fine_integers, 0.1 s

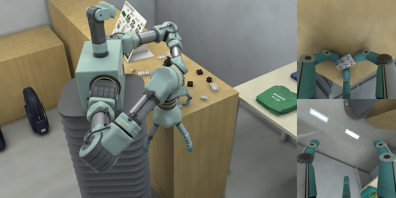R 278 -442 1291, 0 0 -100, 89 46 0, 142, tips 0 -82 147, 71 41 147, -71 41 147. L 372 169 950, 0 0 -100, 97 24 0, 42, tips 0 29 132, 25 -15 133, -25 -14 132. Base. Camera 240 -1233 2048, -2 80 -59, 100 -2 -5
27796,-44242,129073,-16267,-26862,-69,14210,0,-8185,14667,7073,4082,14673,-7071,4081,14674,37207,16880,95009,-19338,-24757,-57,4154,0,2878,13230,2492,-1462,13283,-2479,-1435,13249,0,0,0

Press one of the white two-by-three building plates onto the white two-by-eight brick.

27788,-44249,129074,-16267,-26865,-48,14210,0,-8180,14669,7068,4079,14675,-7068,4079,14675,37216,16886,95031,-19359,-24775,-60,3982,0,2675,13230,2293,-1367,13278,-2332,-1340,13245,-9,6,0
